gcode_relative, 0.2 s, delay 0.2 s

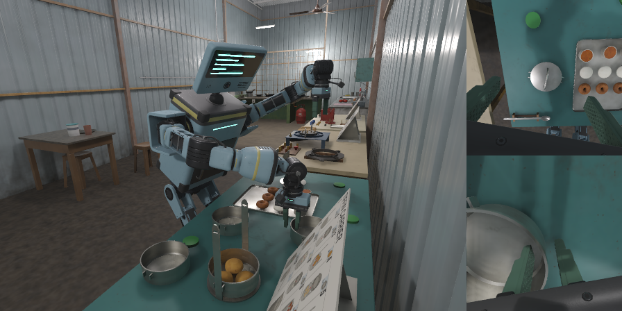R 610 -161 38, 0 0 -100, -97 -22 0, 28. L 498 306 372, 0 0 -100, 0 -100 0, 110. Base. Camera 986 -897 534, -63 72 -28, 76 65 -3

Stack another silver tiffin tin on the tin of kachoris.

T1 G91 G1 X0.0 Y0.1 Z0.6 A0.0 B0.0 C0.0 S0.3
